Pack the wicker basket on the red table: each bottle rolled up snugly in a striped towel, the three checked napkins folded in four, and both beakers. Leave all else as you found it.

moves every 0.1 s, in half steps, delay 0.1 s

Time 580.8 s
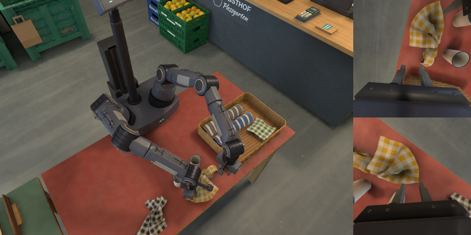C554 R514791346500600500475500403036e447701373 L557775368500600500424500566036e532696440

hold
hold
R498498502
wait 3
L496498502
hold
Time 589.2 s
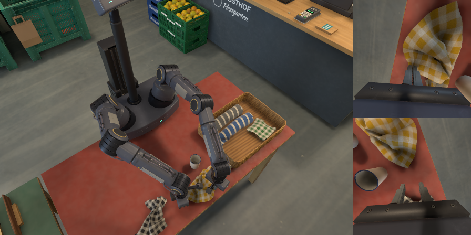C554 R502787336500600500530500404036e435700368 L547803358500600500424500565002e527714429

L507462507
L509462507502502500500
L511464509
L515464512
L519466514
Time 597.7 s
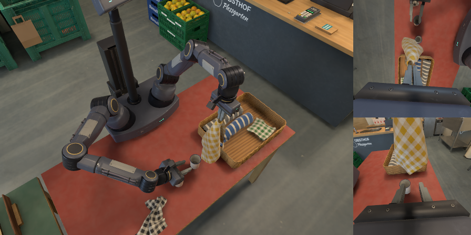C554 R510756368569550552560500420036e396711358 L544697393500600500439500579002e520665463

hold
hold
hold
hold
hold
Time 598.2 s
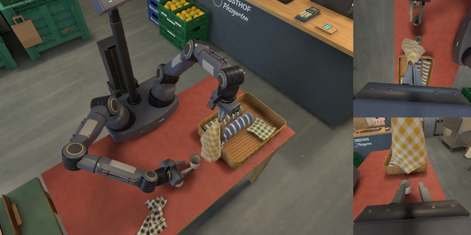C554 R510756368569550552560500420036e396711358 L544697393500600500439500579002e520665463

hold
hold
hold
hold
hold
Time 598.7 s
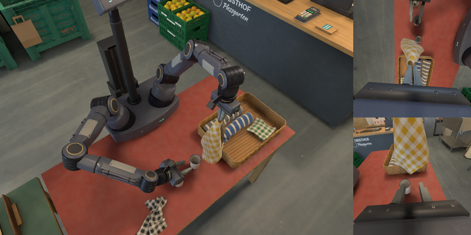C554 R510756368569550552560500420036e396711358 L544697393500600500439500579002e520665463

hold
hold
hold
hold
hold
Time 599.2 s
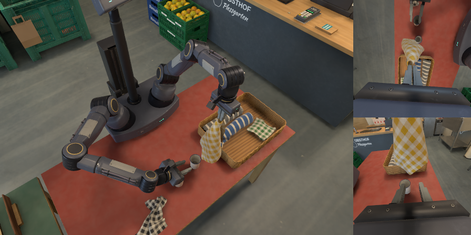C554 R510756368569550552560500420036e396711358 L544697393500600500439500579002e520665463

hold
hold
hold
hold
hold
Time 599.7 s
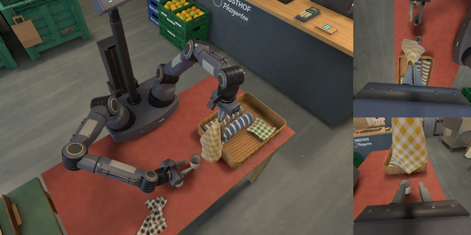C554 R510756368569550552560500420036e396711358 L544697393500600500439500579002e520665463

hold
hold
hold
hold
hold
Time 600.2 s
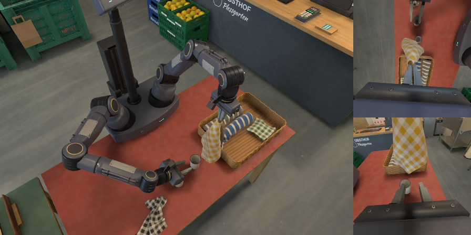C554 R510756368569550552560500420036e396711358 L544697393500600500439500579002e520665463

hold
hold
hold
hold
hold
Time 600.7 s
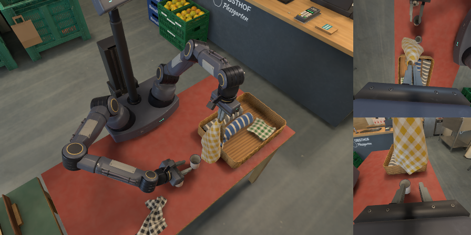C554 R510756368569550552560500420036e396711358 L544697393500600500439500579002e520665463

hold
hold
hold
hold
hold
